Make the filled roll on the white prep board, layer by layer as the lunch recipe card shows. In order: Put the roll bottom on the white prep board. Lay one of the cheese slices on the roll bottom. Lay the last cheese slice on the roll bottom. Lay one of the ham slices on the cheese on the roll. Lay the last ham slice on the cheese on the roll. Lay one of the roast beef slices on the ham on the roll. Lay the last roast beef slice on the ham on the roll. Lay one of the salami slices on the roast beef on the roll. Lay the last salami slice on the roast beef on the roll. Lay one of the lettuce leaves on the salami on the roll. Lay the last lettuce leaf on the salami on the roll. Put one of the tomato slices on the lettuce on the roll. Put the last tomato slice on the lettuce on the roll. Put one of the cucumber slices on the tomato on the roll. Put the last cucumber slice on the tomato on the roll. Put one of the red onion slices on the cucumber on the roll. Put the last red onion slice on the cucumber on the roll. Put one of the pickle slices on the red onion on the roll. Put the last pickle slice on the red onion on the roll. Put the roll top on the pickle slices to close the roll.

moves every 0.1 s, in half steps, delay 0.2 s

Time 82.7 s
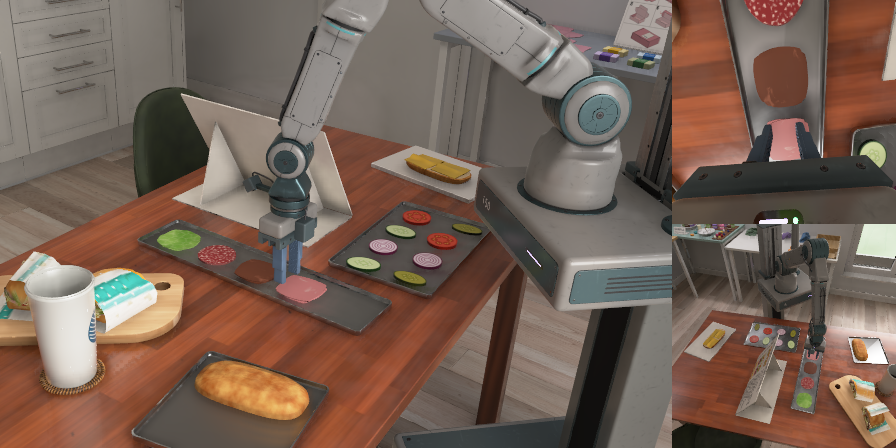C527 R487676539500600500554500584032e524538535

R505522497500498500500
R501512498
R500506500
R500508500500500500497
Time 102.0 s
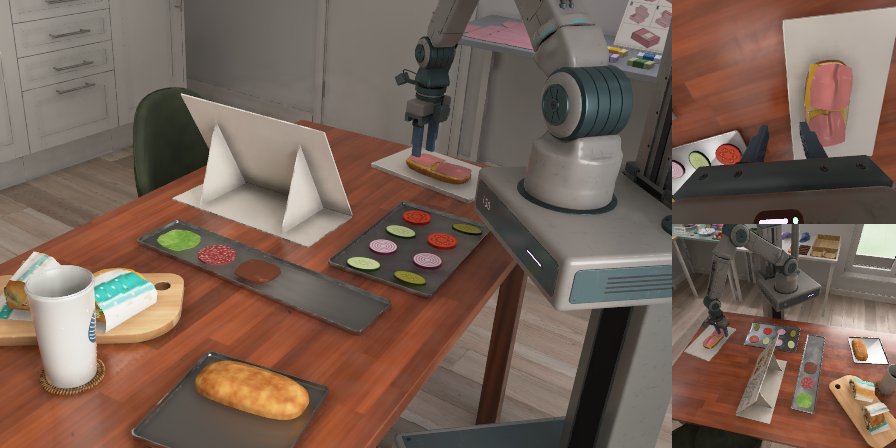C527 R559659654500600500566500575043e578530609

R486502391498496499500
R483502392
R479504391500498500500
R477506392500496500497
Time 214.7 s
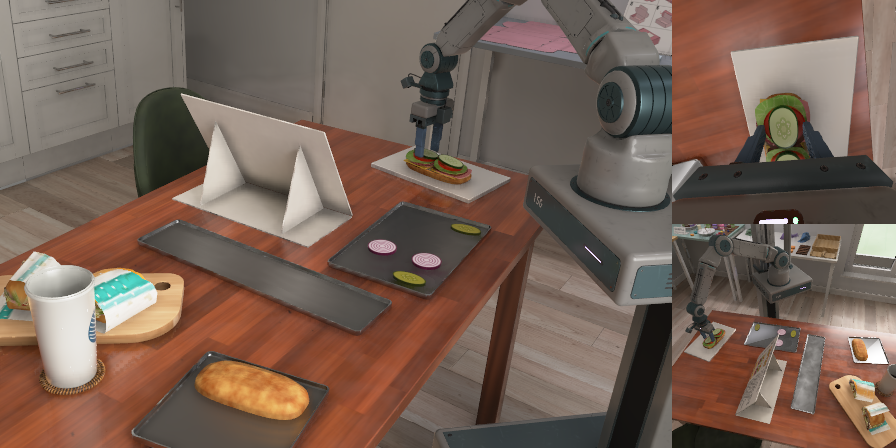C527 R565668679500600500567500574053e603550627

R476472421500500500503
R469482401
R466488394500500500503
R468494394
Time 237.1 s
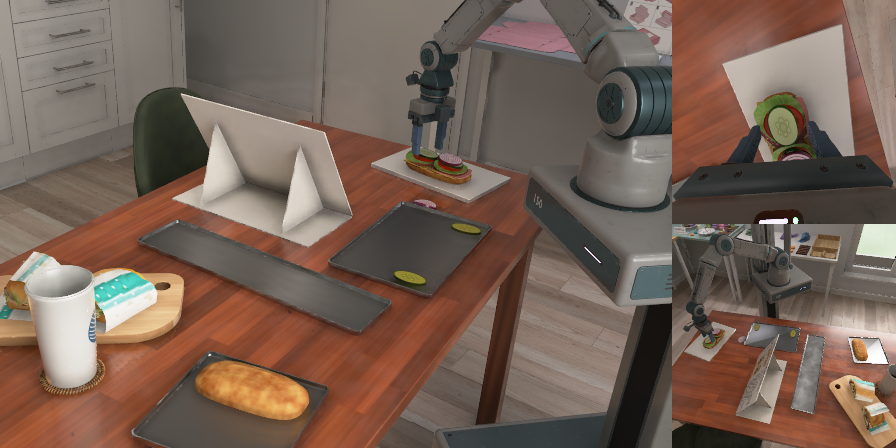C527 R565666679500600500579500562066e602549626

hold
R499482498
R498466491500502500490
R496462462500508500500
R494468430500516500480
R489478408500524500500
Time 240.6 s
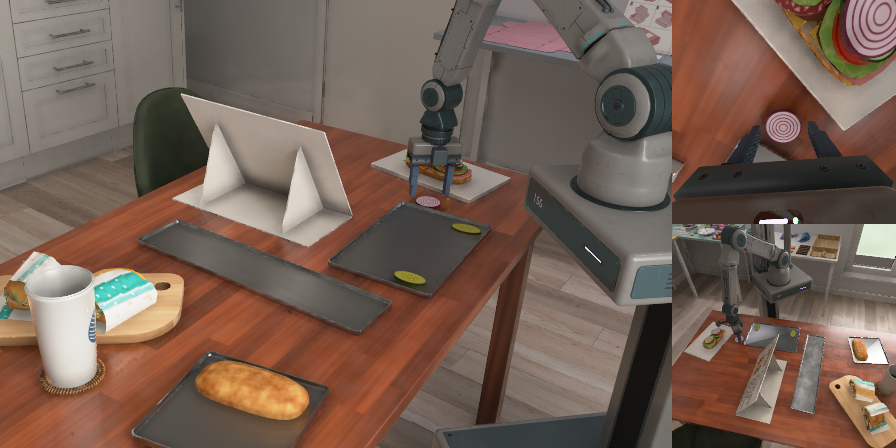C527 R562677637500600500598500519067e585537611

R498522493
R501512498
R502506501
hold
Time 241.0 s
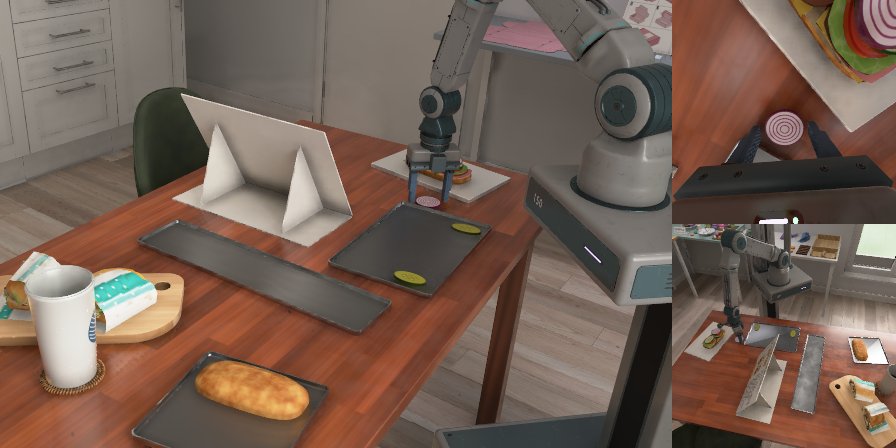C527 R562680636500600500598500519067e583540612

hold
R500500500500500500484
hold
hold
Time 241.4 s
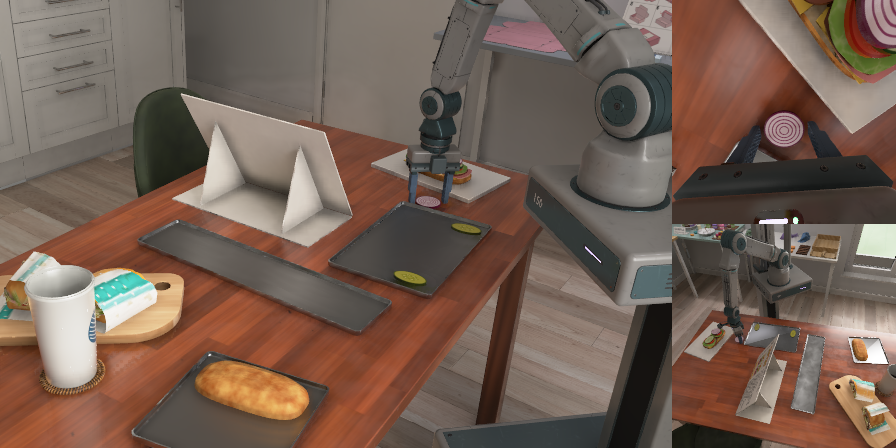C527 R562681636500600500598500519067e583540612

hold
R500502500
R500504500
R500506500
hold
R500502500
R500502500500500500492
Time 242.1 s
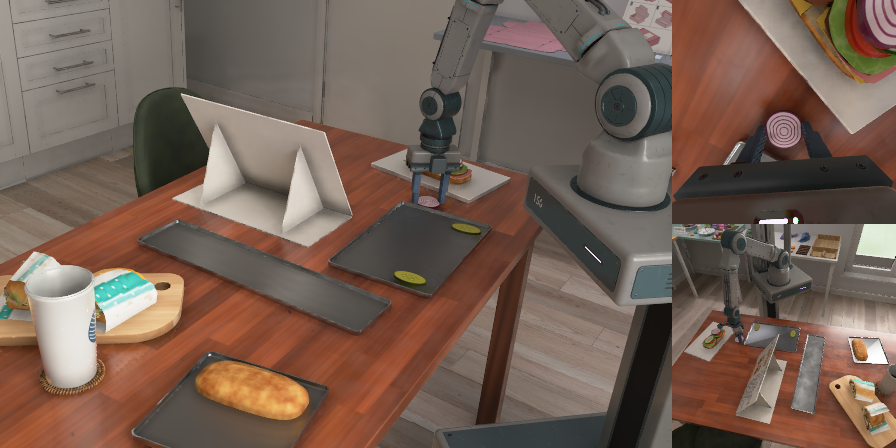C527 R562681636500600500598500519051e582541612

hold
hold
hold
R500498500
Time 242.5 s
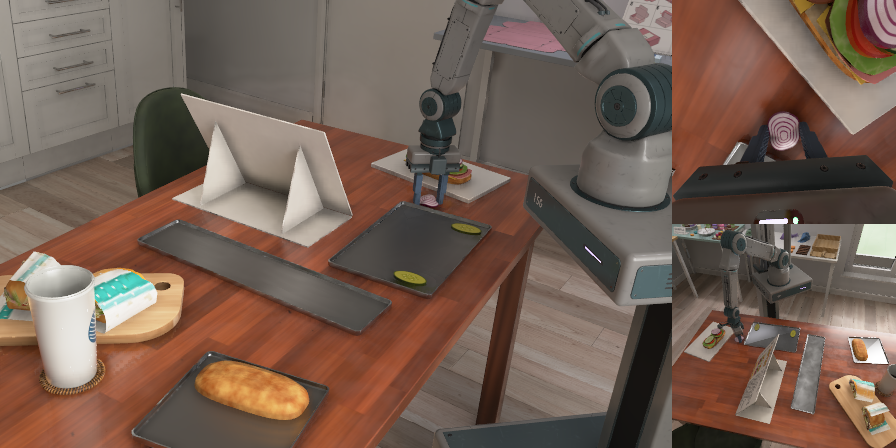C527 R562681636500600500598500519043e582541612

R500492500
R500484500
R500472500
R500462500
R500456500
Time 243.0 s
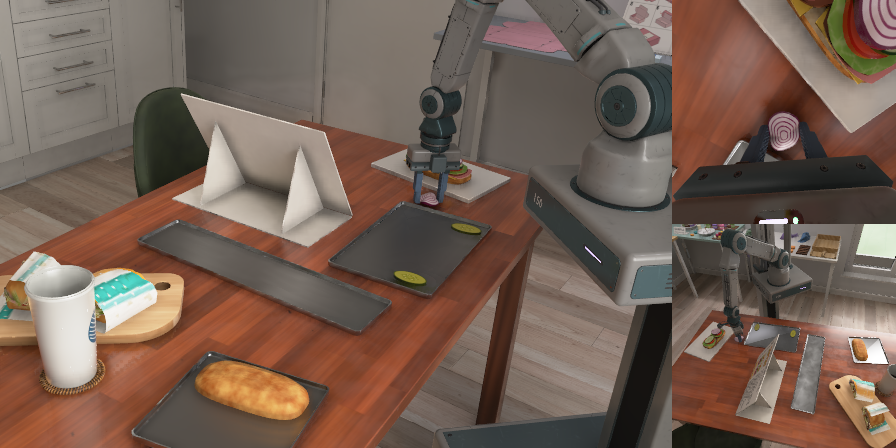C527 R562680636500600500598500519043e583539612

R501460498
R500476500
hold
R498500499
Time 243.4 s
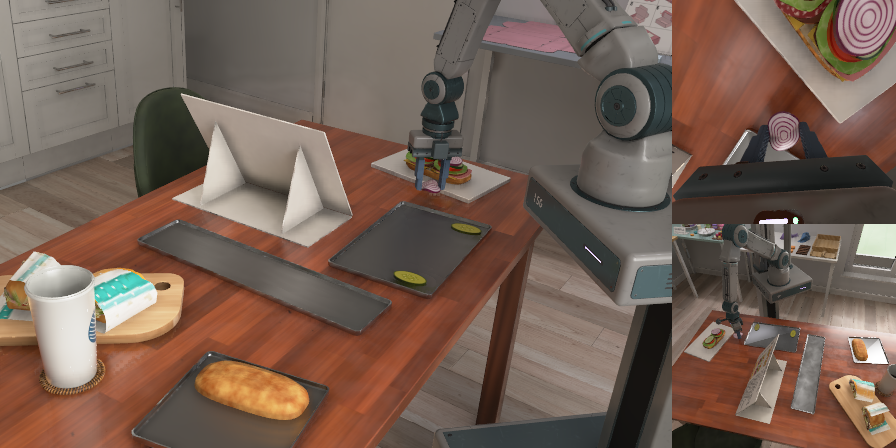C527 R562672636500600501598500519043e586533608

hold
hold
hold
R500482508
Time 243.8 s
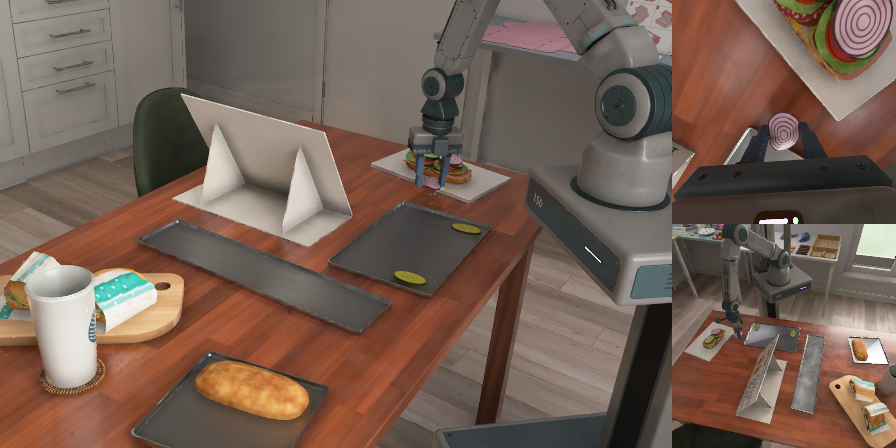C527 R562670636500600500598500519043e586532608

R501462519
R504444540500498500500
R504438561
R506454586500498500500
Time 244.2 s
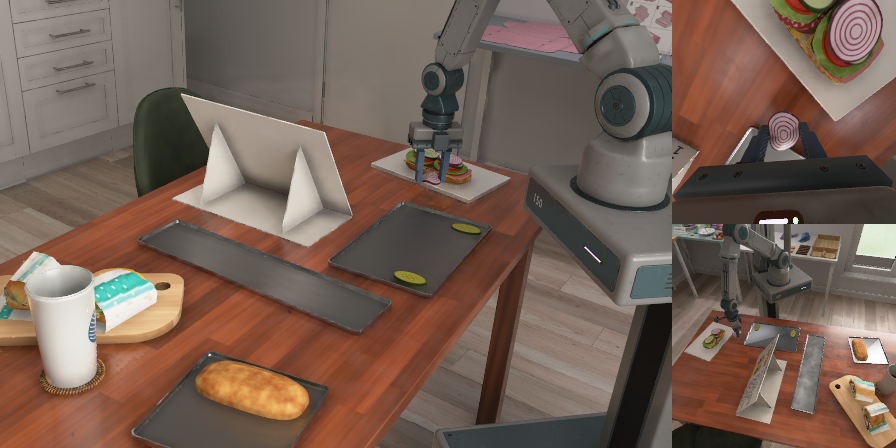C527 R562668637500600500598500519043e588530607

R506480603e532528542
R506500611498498499500
R507508612500498500500
R506518601
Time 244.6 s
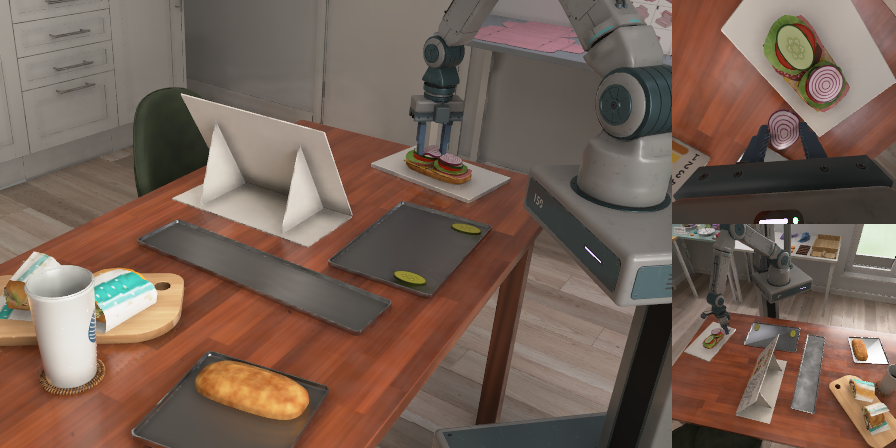C527 R563657654500600500598500520043e595530611

R505528588502498501500
R504536555
R502538523
R499526504
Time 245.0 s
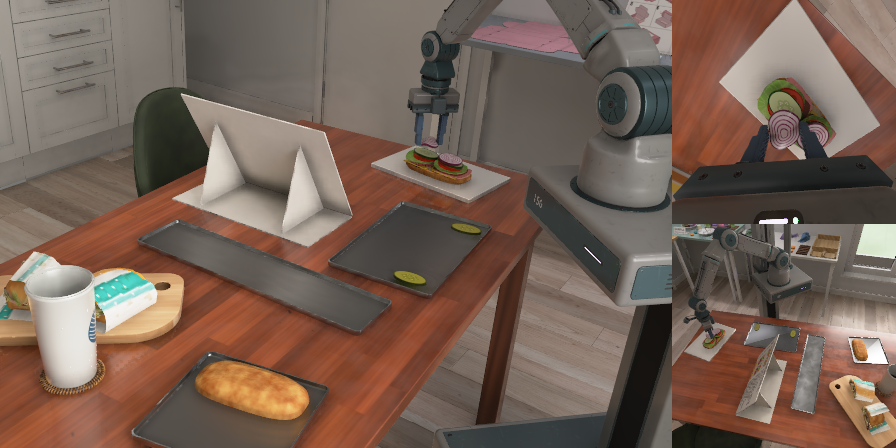C527 R564661676500600500598500522043e598542621

R500514500500500500523
hold
hold
hold
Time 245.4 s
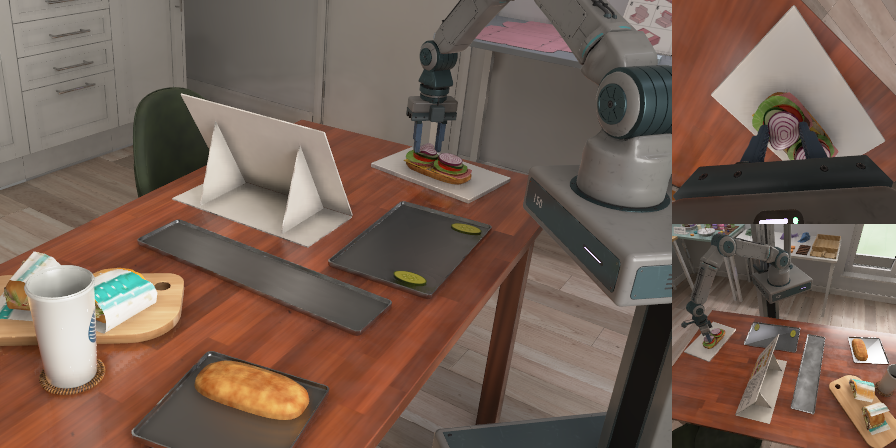C527 R565666679500600500598500522043e597548624

hold
hold
R501482498
R501466490500498500500
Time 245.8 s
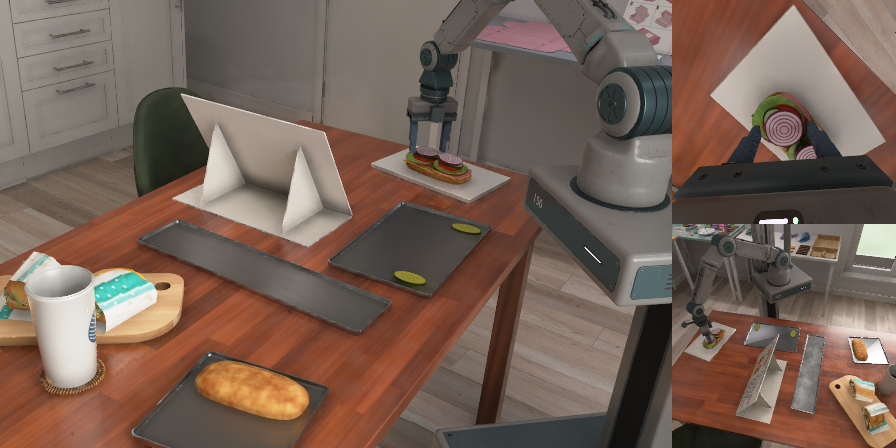C527 R565666679500600500598500522066e597548624

R506462462500492500500
R512470431500484500494
R514478415500474500500
R516486409500468500488
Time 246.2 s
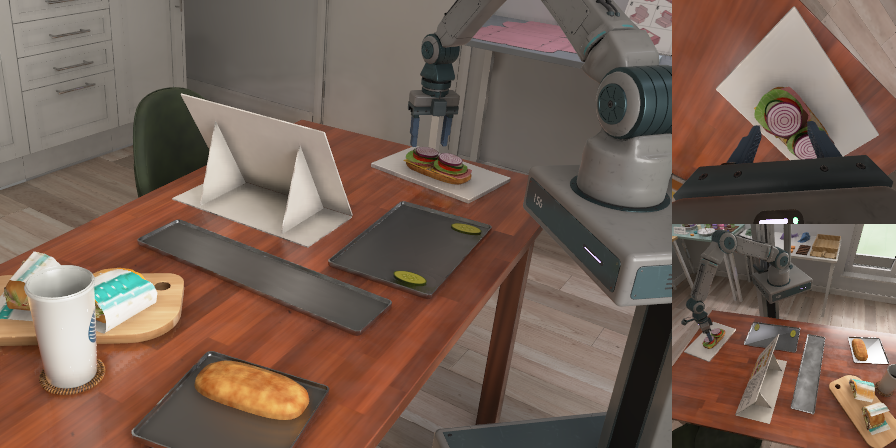C527 R565661676500600500597500524066e598542622

R516492407500464500500
R517494405500464500495e516456469
R517496405500464500500
R516500407498466499496
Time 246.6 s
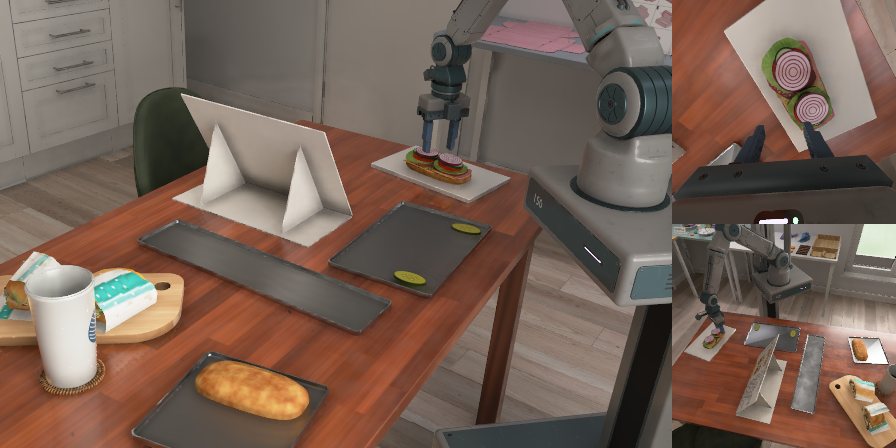C527 R568658657500600501589500545054e600530614

R516510409498466499500
R516518409500464500500
R517528411500464500500
R515532413500464500500
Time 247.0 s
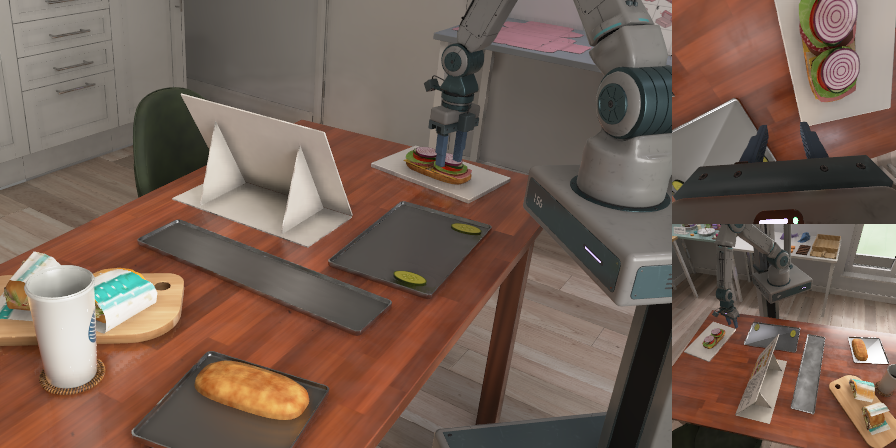C527 R572658637500600500575500567045e602523607

R515536413498466499500
R517538413498466499500
R516538417500472500500
R514536425500480500500
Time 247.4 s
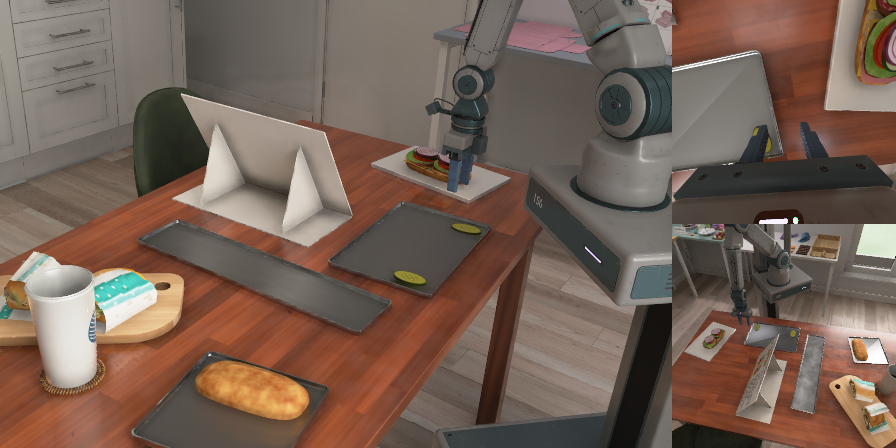C527 R575664621500600500557500582045e595522603

R510534449501490498500
R507528475
R503518490
R501510496
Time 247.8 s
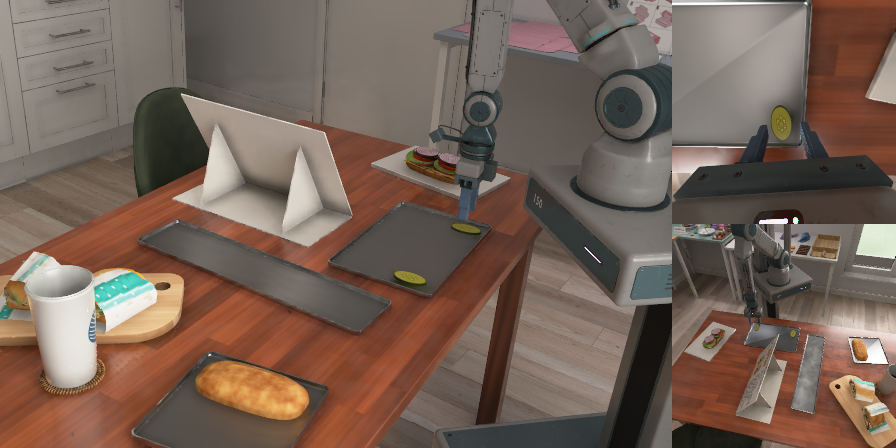C527 R578673603500600500541500591045e580527598

hold
hold
hold
R501514498
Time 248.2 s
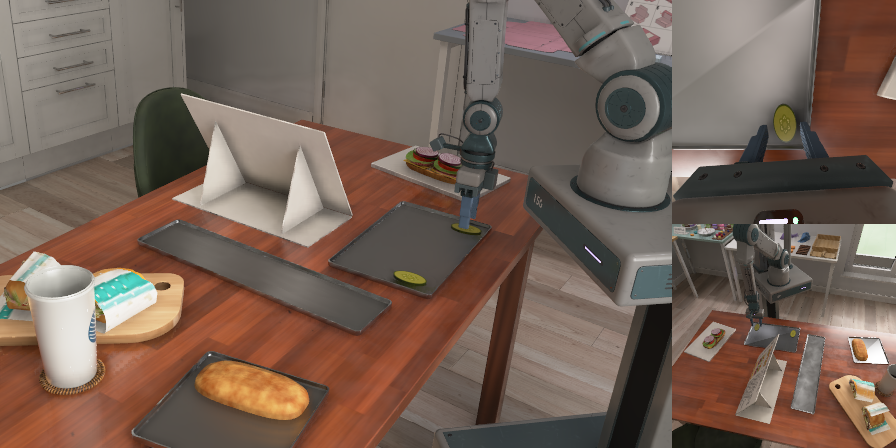C527 R578676602500600500541500591045e576530597

R499526496502498501500
R499524496
R501514498
R502506501
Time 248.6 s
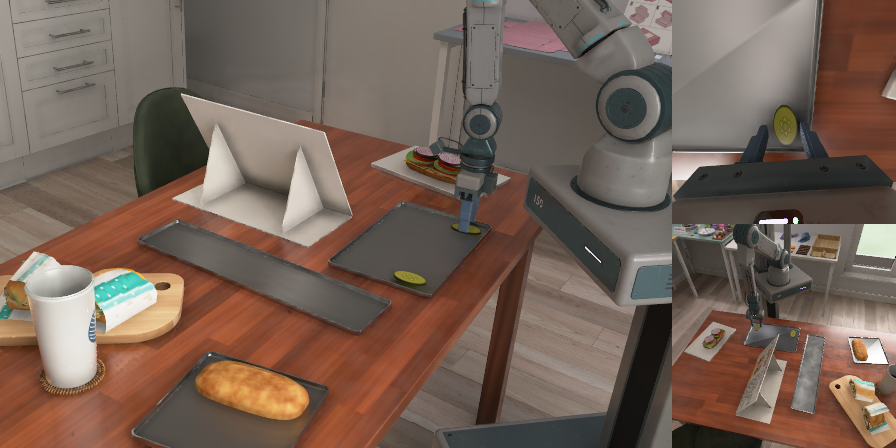C527 R578679602500600500540500592045e573532597

R499504502
R500502500500500500497
hold
hold
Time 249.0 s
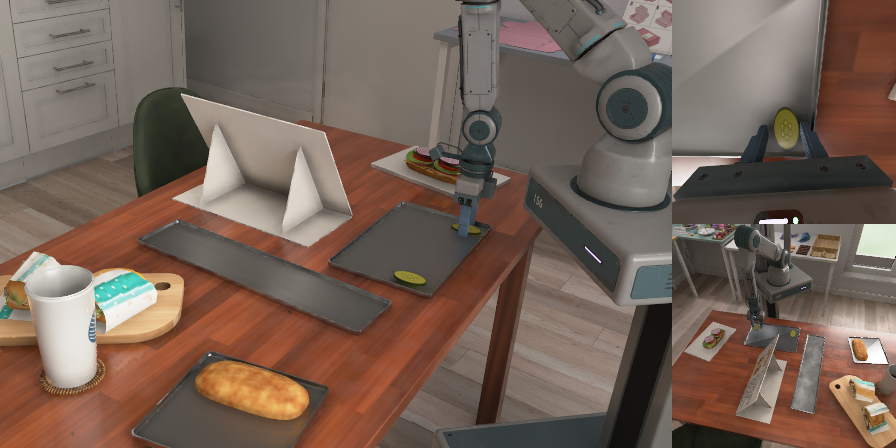C527 R578680602500600501540499592045e571534597

R500500500500500500497
hold
R500500500500500500497
hold
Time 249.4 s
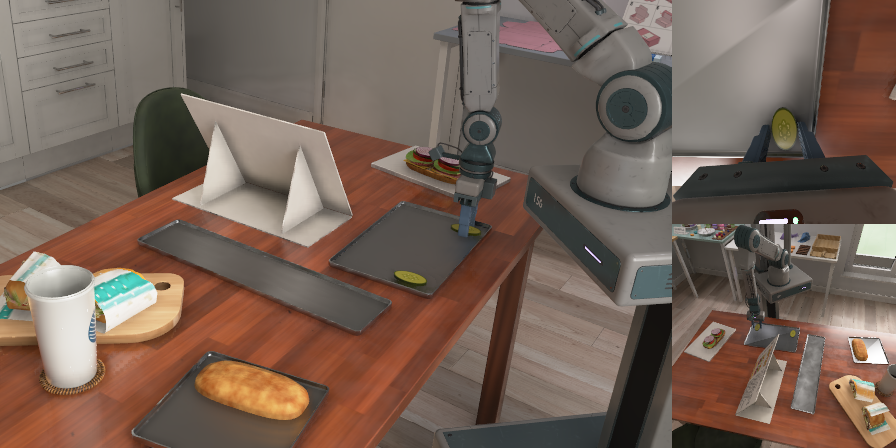C527 R578681601500600501540499592039e571534597

R500500500500500500497
hold
hold
hold
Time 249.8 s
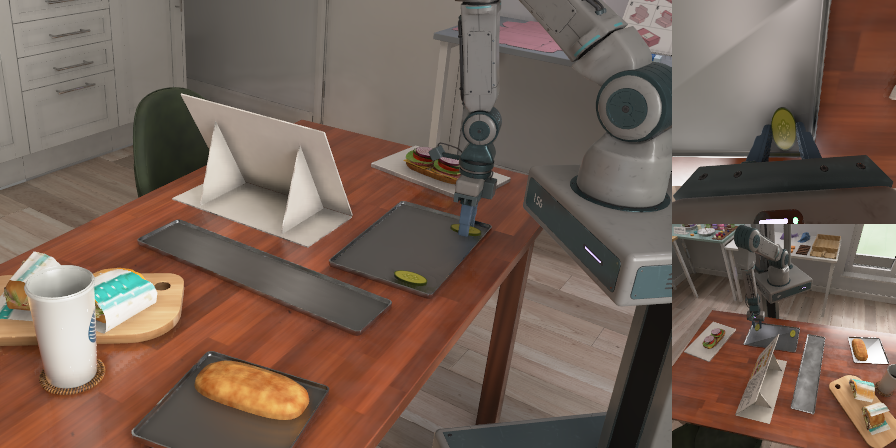C527 R578680601500600501540499592034e571534598

R500492500500500500497
R500484500500500500496
R500472500
R500466500
R500476500
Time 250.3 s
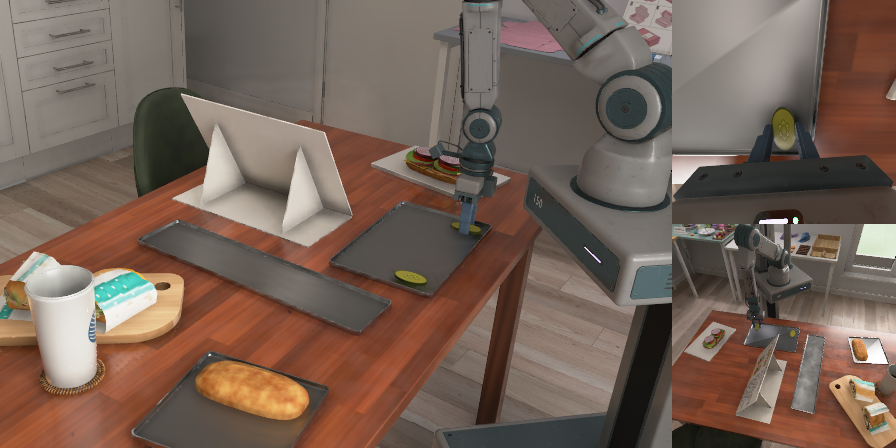C527 R578679602500600501540499592031e573533597

R500492500
hold
R500500500
hold
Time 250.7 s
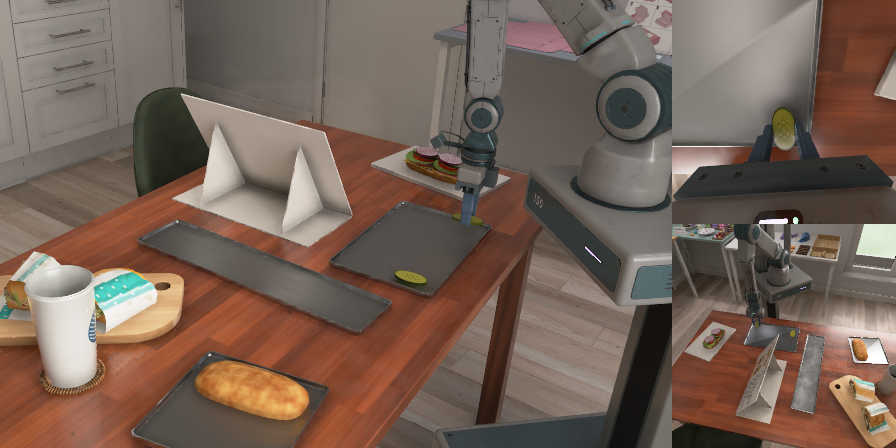C527 R578674601500600501540499592031e577528596

R500490508
R499478518
R499466543500504500500
R498460568500508500500
